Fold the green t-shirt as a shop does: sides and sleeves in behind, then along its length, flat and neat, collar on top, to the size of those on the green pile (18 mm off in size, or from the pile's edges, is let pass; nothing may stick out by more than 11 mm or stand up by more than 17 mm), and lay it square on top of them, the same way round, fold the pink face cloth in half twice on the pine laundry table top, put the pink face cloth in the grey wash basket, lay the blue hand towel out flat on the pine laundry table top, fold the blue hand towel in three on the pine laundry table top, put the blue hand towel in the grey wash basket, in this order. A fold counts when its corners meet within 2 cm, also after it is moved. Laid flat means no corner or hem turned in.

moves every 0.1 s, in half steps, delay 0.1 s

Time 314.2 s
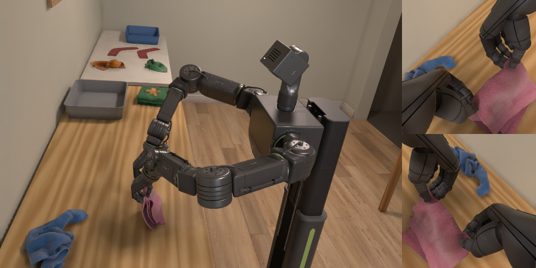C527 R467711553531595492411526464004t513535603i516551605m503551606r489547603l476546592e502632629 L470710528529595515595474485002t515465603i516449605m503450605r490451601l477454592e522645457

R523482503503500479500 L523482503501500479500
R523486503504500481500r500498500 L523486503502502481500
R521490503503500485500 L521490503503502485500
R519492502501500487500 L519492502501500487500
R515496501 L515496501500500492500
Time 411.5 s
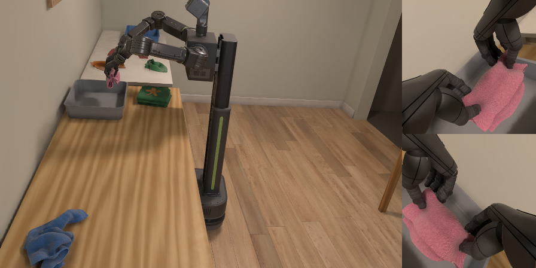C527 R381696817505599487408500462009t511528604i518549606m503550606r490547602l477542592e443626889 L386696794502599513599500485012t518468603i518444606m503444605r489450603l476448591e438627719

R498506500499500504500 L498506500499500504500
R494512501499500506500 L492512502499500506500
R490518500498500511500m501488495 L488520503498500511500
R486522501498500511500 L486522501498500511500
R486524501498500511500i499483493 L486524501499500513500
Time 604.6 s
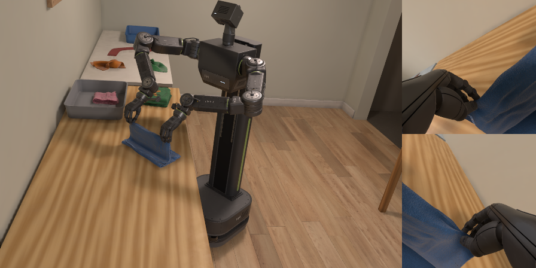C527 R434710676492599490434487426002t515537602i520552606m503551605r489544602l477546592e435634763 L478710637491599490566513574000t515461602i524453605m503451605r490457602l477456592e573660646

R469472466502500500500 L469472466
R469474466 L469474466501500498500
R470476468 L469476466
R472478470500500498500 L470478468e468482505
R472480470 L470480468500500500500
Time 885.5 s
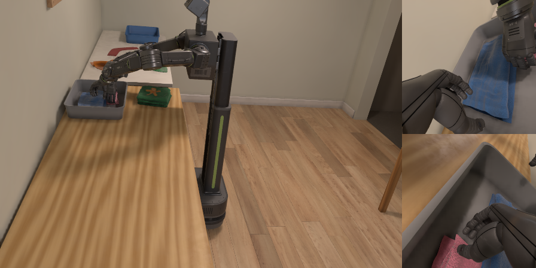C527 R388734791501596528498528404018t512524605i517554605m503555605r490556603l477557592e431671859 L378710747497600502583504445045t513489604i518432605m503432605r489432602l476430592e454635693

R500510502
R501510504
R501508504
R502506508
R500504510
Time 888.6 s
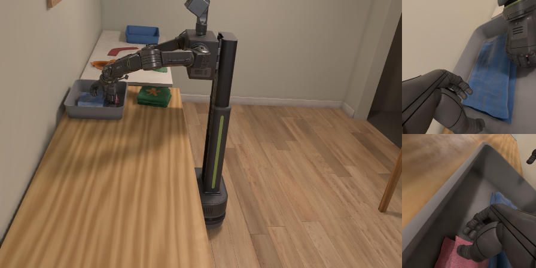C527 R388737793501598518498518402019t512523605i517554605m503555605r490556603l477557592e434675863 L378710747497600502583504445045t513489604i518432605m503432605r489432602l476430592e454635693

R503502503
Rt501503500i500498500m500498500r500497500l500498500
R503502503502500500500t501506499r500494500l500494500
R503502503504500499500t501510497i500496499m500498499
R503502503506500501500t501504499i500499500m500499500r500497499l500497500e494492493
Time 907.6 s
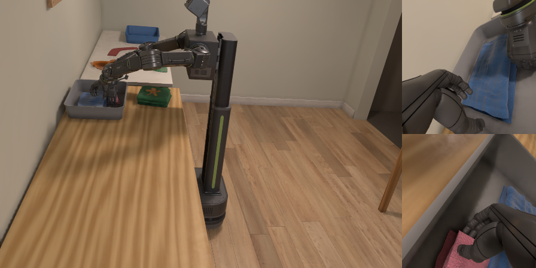C527 R389737794500592539498539408018t512524605i517555605m503555605r490555602l476556592e430670856 L378710747497600502583504445045t513489604i518432605m503432605r489432602l476430592e454636693

R515502503m500502502
R515502505
R514502505
R514502505t501500499
R513502503m501503501
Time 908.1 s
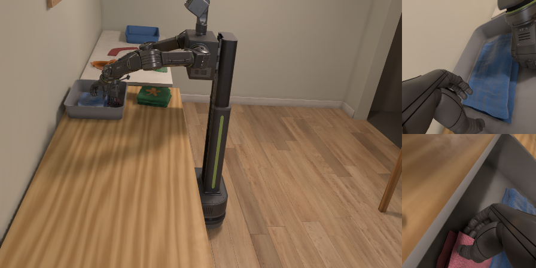C527 R392737794500592539498539408018t512524605i517555605m503554606r490555602l476556592e430670858 L378710747497600502583504445045t513489604i518432605m503432605r489432602l476430592e454636693

R513502503
R513502503m501504501
R511502504t502501500m500504501
R509502502t501501500i500498499m500501500r500496500l500497500
Rt501506499i500496499m500498500r500493500l500494500
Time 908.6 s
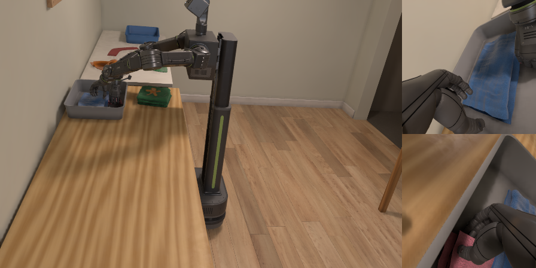C527 R394737795500592539498539408019t512523604i517555605m504554605r490555602l476556592e431670860 L378710747497600502583504445045t513489604i518432605m503432605r489432602l476430592e454636693

Rt501511497i500493498m500496499
Rt501514496i500493498m500496499
Rt501510498
Rt501503500i500499500m500499500r500499500l501499500
Rt500500501i500500501r500498500l501498500
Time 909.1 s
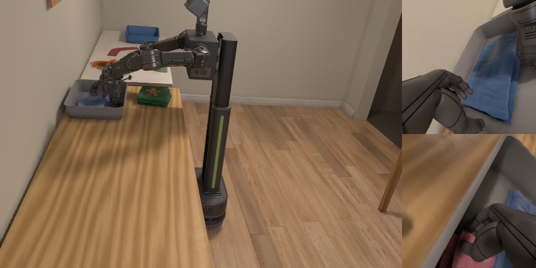C527 R394738795501592539498539408006t513531602i518549604m504550604r490549602l476550592e431670860 L378710747497600502583504445045t513489604i518432605m503432605r489432602l476430592e454636693

Rt500499501
Rt500498501r500497500l500498499
Rl500498499
R502500501502500500500l500498500
R502500501504500499500t500499500m500499501
R502500501506500501500t500498501
R502500501506500501500i500501501r500499500
R502500500508500500500r500498500
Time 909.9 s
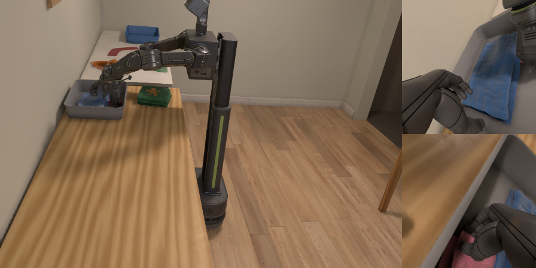C527 R395738795501591542498542409008t513529604i517549605m504549605r489546603l477547592e431670859 L378710747497600502583504445045t513489604i518432605m503432605r489432602l476430592e454636693

R502502500508500500500i500500501l500499500
R502502500510500500500t500501500i500499500m500499500r500498499l500498500
R502502500510500500500
R502500500510500500500i500499500r500498500e495490479
R502500501508500500500i500499500
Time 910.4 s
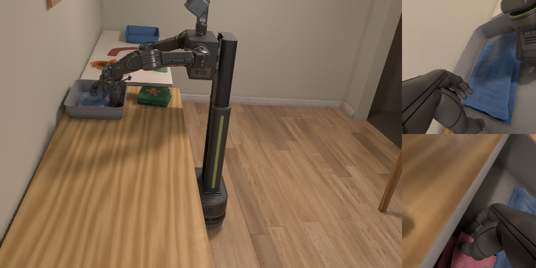C527 R395738795501588548499548412008t512527605i517549606m504547605r489544602l477545592e430670855 L378710747497600502583504445045t513489604i518432605m503432605r489432602l476430592e454635693

R502500501508500500500l500499500
R502502501506500501500
R502500501504500501500e495488487
R502500501m500500501e496492491
Ri500499500
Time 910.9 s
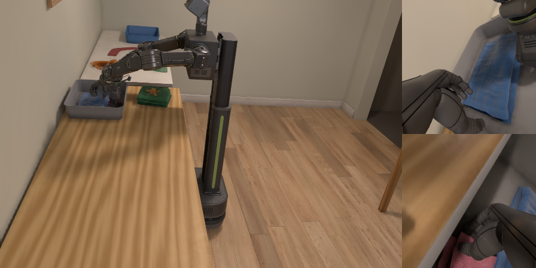C527 R395738794501585553498553415008t512527605i517548606m504547605r489543603l477544592e429668852 L378710747497600502583504445045t513489604i518432605m503432605r489432602l476430592e454635693

R502500501500500500500t500502500
Rr500499499l500499500
Rm499500500
Rt500503500i500499500m500499500r500498500
L507498503
Rl500499500 L511498504
R505500503t501503499i500498499m500499500r500498500l500498500 L513498503
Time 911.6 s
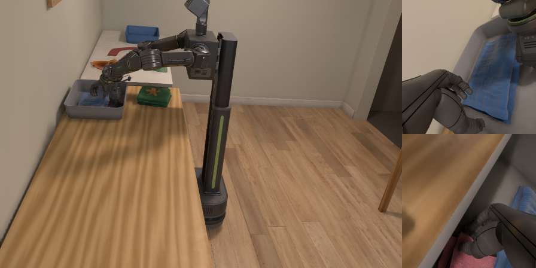C527 R395738794501584554499554416006t512528605i517547606m504546605r489541603l477543592e429667852 L379710747497600502583504445045t513489604i518432605m503432605r489432602l476430592e454635693

Rt501504499 L513500503
R507500503m500499500 L515500503e499492502
L517498502e500494500
R507500503 L517496504e505498495
R507500503 L519498504500498498500e508510490
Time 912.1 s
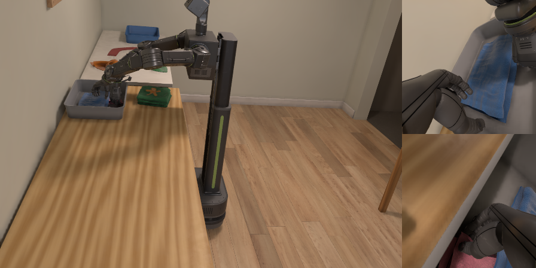C527 R395738795501584554499554416004t512528605i517546605m504545605r489540603l477541592e429667852 L381710747497600502583504445045t513489604i518432605m503432605r489432602l476430592e455634692

R507500503 L519500504e508512490
R507500503 L519500504e508512490
R507500503 L519498504
R507500503 L517498504
R507500503 L517498504
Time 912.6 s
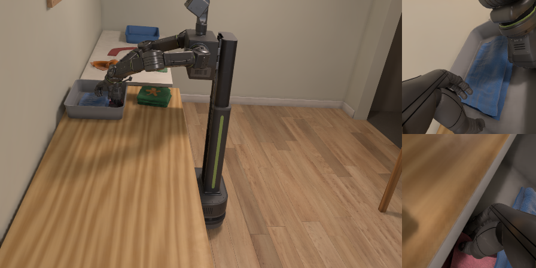C527 R396738795501584554499554416004t512528605i517545605m504545605r489540603l477541592e429667853 L385710748497600502584503446045t513489604i518432605m503432605r489432602l476430592e457635690

L515498503
R505500503 L515498503
R505500503 L513498503
R505500503 L511500504498500500500
L509500502
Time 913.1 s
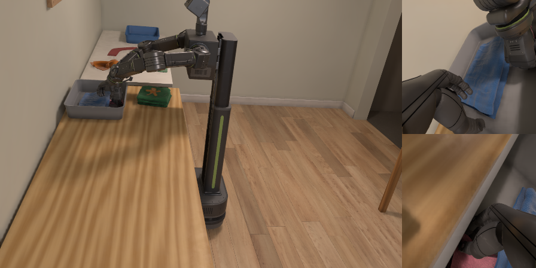C527 R397738795501584554499554416004t512528605i517545605m504545605r489540603l477541592e429667853 L388710748497600502584503446045t513489604i518432605m503432605r489432602l476430592e458635688

hold
L504498501
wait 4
R505500503
R507500503500502500500
hold
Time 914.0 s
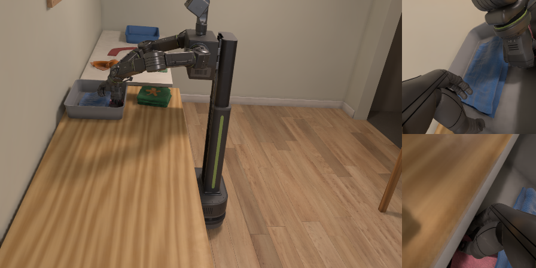C527 R397738795501584554499554416004t512529605i517545605m504545605r489540603l477541592e429667854 L388710748497600502584503446045t513489604i518432605m503432605r489432602l476430592e459635688

hold
R507502503
hold
R507502503498500500500
hold
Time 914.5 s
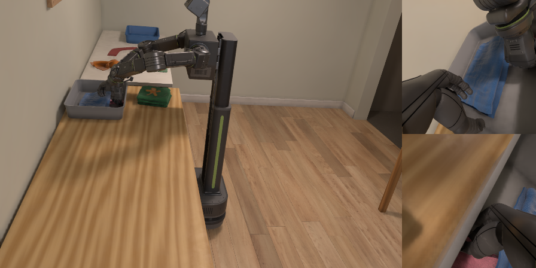C527 R398738795501584554498554416004t512529605i517545605m504544605r489540603l477541592e429667854 L388710748497600502584503446045t513489604i518432605m503432605r489432602l476430592e459635688

hold
R502500501
R502494501t501502499i500501500m500501500r500501500l500502500
R502488501i500502500m500502500r500504500l499506500e496488499
R500484500t501496500i500508501m500509501r500512500l499515501e492484494
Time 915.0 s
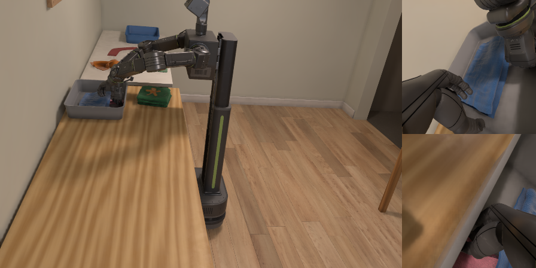C527 R398738795501585553498553415004t512529605i517546605m504545605r489541603l477542592e429667854 L388710748497600502584503446045t513489604i518432605m503432605r489432602l476430592e459635688

R500484498t501499500i500504501m500505500r500509499l500507500
R499484496t500494500i500508500m500508500r501510499l501510499
R499482494498500499500t500499500i500502500m500502500r501504500l501503499
R496476491489500498500t500494500i500506500m500506500r500508500l500508500
R495470489482500500500t500498500i500501500m500502500r500503500l500502500
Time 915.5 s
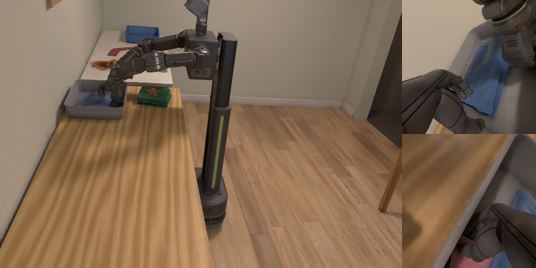C527 R398734794501585552498552415016t512525605i517554605m504554605r490553602l477555592e428664854 L388710748497600502584503446045t513489604i518432605m503432605r489432602l476430592e459635688

R494464493478500501500t500493500i500506500m500507500r500507500l500507500
R492460500476500502500t500499500i500501500m500501500r500501500l500501500
R491456504473502500500t500494500i500507500m500506500r500506500l500506500
R489452507473502500500t500498500i500502500m500501500r500501500l500501500
R486450511473504500500t500493500i500507500m500507500r500506500l500506500
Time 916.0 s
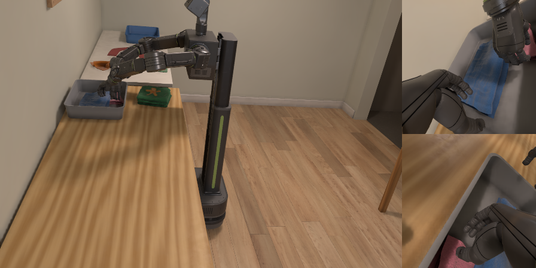C527 R395726792501593536497536407028t512519605i518560605m503560605r490560602l476562592e428663861 L388710748497600502584503446045t513489604i518432605m503432605r489432602l476430592e459635688

R485452514473504500500t500498500i500501500m500501500r500501500l500501500
R485458516476504502500t500494500i500505500m500506500r500506500l500506500
R483464516478506501500t500498500i500501500m500501500r500502500l500502500
R484470518482508500500t500496500i500504500m500504500r500504500l500504500
R482474521484510502500t500499500i500502500m500501500r500501500l501501499
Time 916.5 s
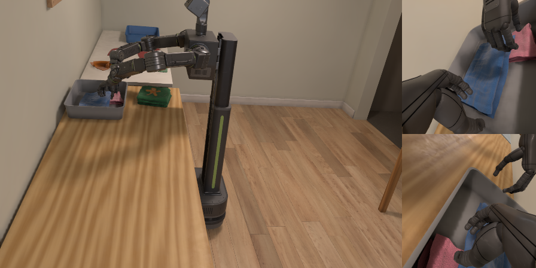C527 R392716794501598517494517402039t512514605i518565605m503565606r490565602l476567592e431662871 L388710748497600502584503446045t513489604i518432605m503432605r489432602l476430592e459635688

R484478526486514501500t500497500i500503500m500503500r500503500l501503500
R483480531486518503500r500502500l500502500
R484482535488522503500t500497500i500502500m500502500r500502500l500502500
R482484537488526503500i500502500m500502500r500502500l500501500e515492538
R483486539490528502500
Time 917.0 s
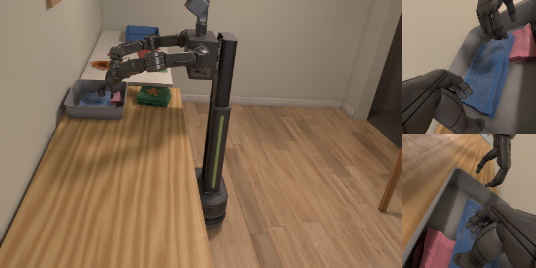C527 R387712800501600507481507402045t512510605i518568605m503568606r489568602l477570592e434662879 L388710748497600501584503446045t513489604i518432605m503432605r489432602l476430592e459635688

R485486539490528502500l500501500
R487490540492528502500r500501500
R486492538494528501500t501499500i500501500l500501500
R486494538495528503500
R486494538497526503500m500501500r500501500
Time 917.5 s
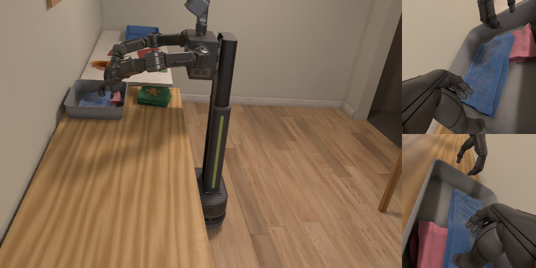C527 R383710809500600500459500409048t512509605i518570605m503569606r489570602l477572592e438660887 L388710748497600501584503446045t513489604i518432605m503432605r489432602l476430592e459635688

R488494536496526501500t500499500
R487494534496524501500
R489496533498524500500
R491498531499524502500
R495500522
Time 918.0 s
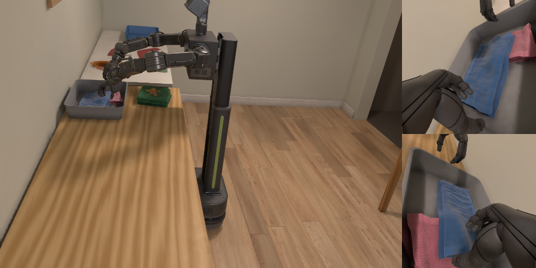C527 R380709817499600497442497418049t513508605i518570605m503570606r489571602l477572592e442660893 L388710748497600501584503446045t513489604i518432605m503432605r489432602l476430592e459635688

hold
R500500502500502500500
hold
hold
hold
hold
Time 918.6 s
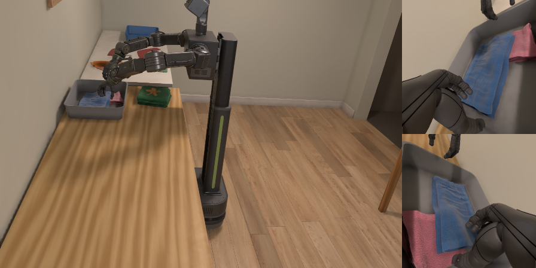C527 R379709819498600497438497422049t513508605i518570605m503570606r489571602l477572592e443660894 L388710748497600501584503446045t513489604i518432605m503432605r489432602l476430592e459636688

L503500505505504503500
L502502510508510506500
L501504512510514508500
L501506512513514509500
L501506514515516511500
L502506516515518513500
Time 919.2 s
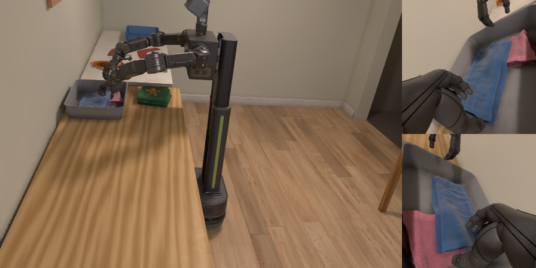C527 R379709819498600497438497422049t513508605i518570605m503570606r489571602l477572592e443660894 L388710750494600507580510440045t513489604i518432605m503432605r489432602l476430592e459637687

L501508520517520512500
L501508520518520514500
L499508523520522514500
L499508523520524516500
L499510523523526517500
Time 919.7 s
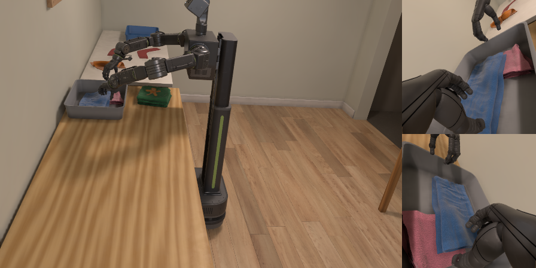C527 R379709819498600497438497422049t513508605i518570605m503570606r489571602l477572592e443660894 L387712755486597522568525431045t513489604i518432605m503432605r489432602l476430592e461645685

L501510520523526517500
L501510520523526517500
L499510523523526517500
L499510523523524517500
L499510521521522518500
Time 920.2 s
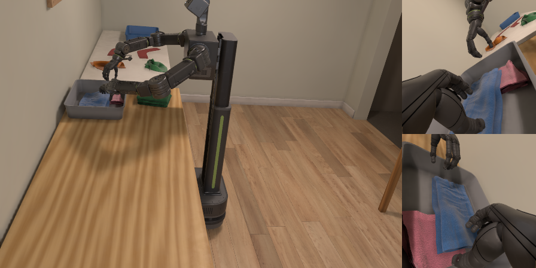C527 R379709819498600497438497422049t513508605i518570605m503570606r489571602l477572592e443660894 L387714761482589541549545425045t513489604i518432605m503432605r489432602l476430592e466668687

L498508519518520516500
L498508519518518514500
L498506517515518511500
L500506516513516511500
L499506515513514509500
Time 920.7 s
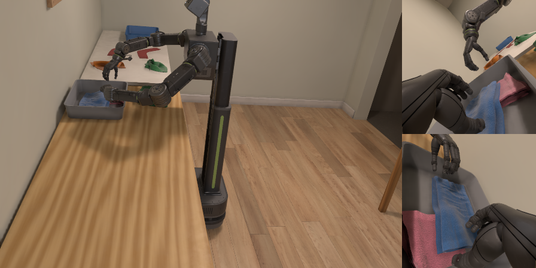C527 R379709819498600497438497422049t513508605i518570605m503570606r489571602l477572592e443660894 L386716765480580557531560427045t513489604i518432605m503432605r489432602l476430592e466680694

L501504512510512508500
L500502508508508506500
L501500504503504503500
hold
hold
